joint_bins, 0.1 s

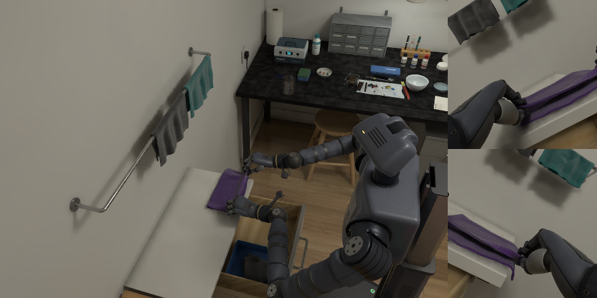R joints 5 55 -29 110 -28 -23 90, 575 -285 158, 65 20 -73, 74 0 67, 0, tips 16 40 125, 22 53 126, 4 49 126, -13 47 122, -27 49 109. L joints 41 13 -78 97 -35 -70 90, 571 -73 161, 65 -19 -73, -75 0 -67, 0, tips 15 -40 125, 22 -52 126, 5 -51 126, -13 -46 122, -28 -49 110. Torso joints 633. Base. Camera 193 915 1458, 27 -68 -68, -95 -32 -6

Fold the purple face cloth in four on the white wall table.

128 128 128 128 128 128 128 0 126 120 135 129 134 132 127 133 130 128 131 128 127 131 129 128 128 128 128 128 128 128 0 126 137 134 129 122 131 128 123 130 128 125 128 127 125 128 128 128 128 128
